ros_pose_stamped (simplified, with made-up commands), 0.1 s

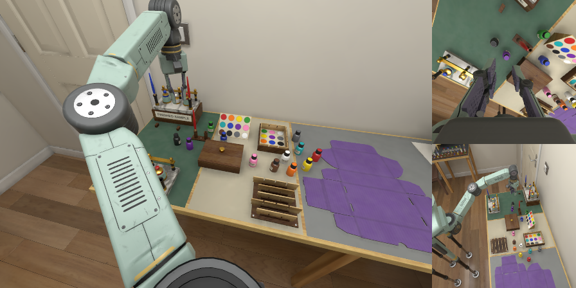R 845 63 242, -1 0 -100, 27 -96 0, 28. Base. Camera 239 -10 547, 73 -8 -68, -11 -99 0
pose: {position: {x: 0.8452, y: 0.0628, z: 0.2420}, orientation: {x: -0.991, y: -0.134, z: 0.005, w: 0.001}}
gripper: {position: 0.0280}
base: {forward: 0.0000, left: 0.0000, turn_left: 0.000}

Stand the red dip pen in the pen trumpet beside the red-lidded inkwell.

pose: {position: {x: 0.8733, y: 0.0274, z: 0.2270}, orientation: {x: -0.995, y: -0.099, z: 0.000, w: 0.001}}
base: {forward: 0.0001, left: -0.0001, turn_left: 0.000}
